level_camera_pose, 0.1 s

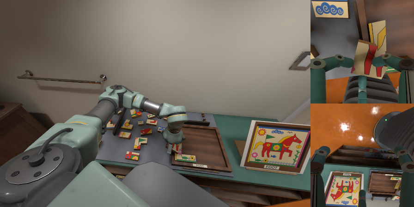R 452 321 -77, 0 100 0, -85 0 52, 142, tips 0 -82 147, 71 41 147, -71 41 147. L 82 576 299, -1 100 -1, 97 1 22, 41, tips 0 30 133, 24 -13 132, -24 -13 132. Base. Camera 1419, 0 68 74, 100 0 0
R613580231500600500415500552142t500500500i500500500m500500500 L521644325499600499597501522041t500500500i500500500m500500500 B500500500

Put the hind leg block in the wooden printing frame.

L537644323500600500585500552025t500496498i494503497m506503497
